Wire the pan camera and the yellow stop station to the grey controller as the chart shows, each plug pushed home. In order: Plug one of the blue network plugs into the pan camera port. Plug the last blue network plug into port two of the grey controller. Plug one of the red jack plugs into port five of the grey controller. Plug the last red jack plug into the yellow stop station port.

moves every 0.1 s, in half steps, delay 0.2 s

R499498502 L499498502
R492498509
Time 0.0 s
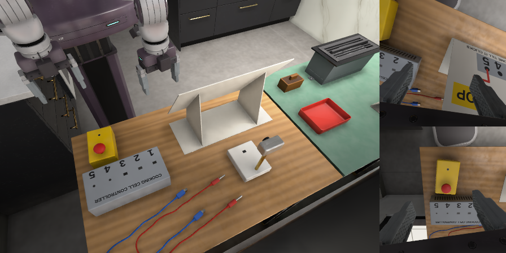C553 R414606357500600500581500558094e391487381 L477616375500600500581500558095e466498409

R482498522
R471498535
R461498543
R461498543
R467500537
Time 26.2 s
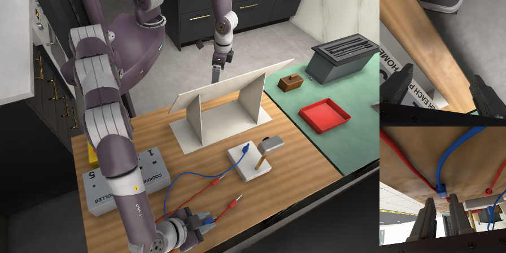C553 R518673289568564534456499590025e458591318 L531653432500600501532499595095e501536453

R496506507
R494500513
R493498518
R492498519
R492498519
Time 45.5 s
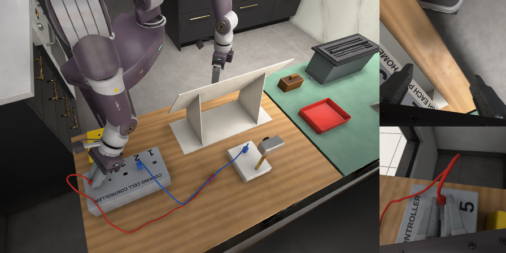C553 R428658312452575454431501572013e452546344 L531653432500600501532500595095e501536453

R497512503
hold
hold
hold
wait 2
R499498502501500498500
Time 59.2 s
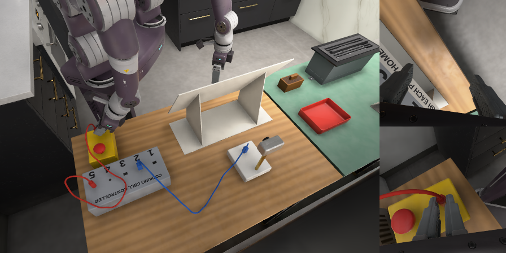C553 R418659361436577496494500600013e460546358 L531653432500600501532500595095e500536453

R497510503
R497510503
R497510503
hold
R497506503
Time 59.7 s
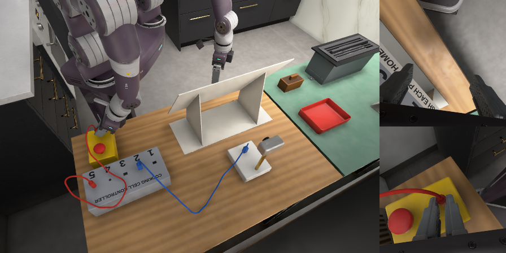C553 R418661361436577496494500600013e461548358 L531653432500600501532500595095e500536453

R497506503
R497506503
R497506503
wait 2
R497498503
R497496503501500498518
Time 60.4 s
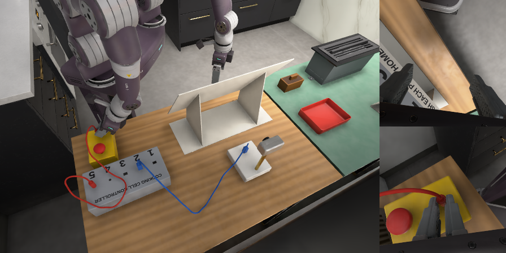C553 R418662361436577496494500600013e461549357 L531653432500600501532500595095e500536453

hold
hold
hold
R499498502
hold
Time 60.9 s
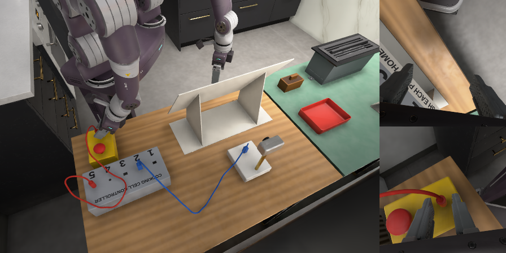C553 R418661362436577496494500600031e461548358 L531653432500600501532500595095e500536453

hold
R510486501
R523470501
R530460499
R534456497
R539450488
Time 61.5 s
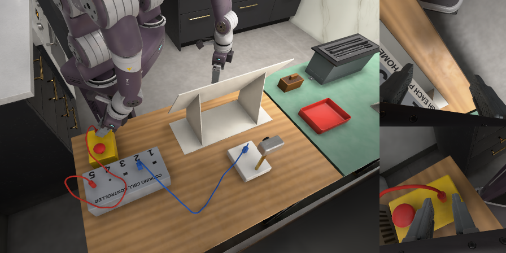C553 R420658361437577496494500600031e462545359 L531653432500600501532499595095e500536453

R544444480500500500500
R548438475500498500500
R552436473498494499500
R553436475500486497500
R552438476501480496500
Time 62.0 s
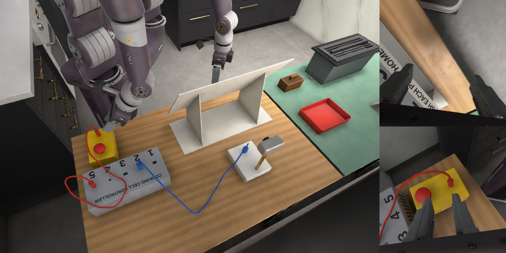C553 R433643357437578495493500600031e461531366 L531653432500600501532499595095e500536453

R544446482501480496500
R534460487500484497500
R519478493
hold
R497498500500500500500
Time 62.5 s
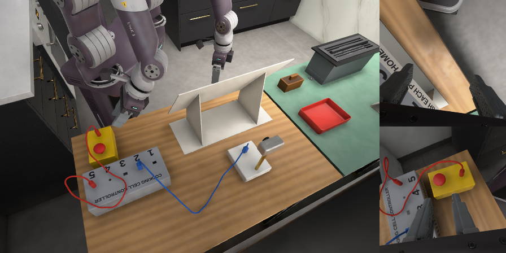C553 R445629352442580486478500597031e454521376 L531653432500600501532499595095e500536453

R497498500
hold
hold
hold
hold
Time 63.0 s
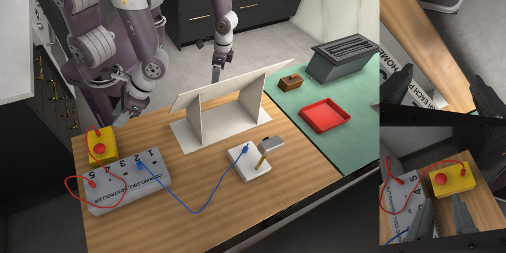C553 R445629352442580486478500597031e453521376 L531653432500600501532500595095e500536453

hold
hold
hold
hold
hold
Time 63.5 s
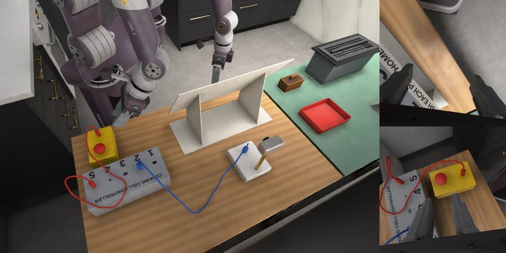C553 R445629352442580486478500597031e453521376 L531653432500600501532500595095e500536453

done
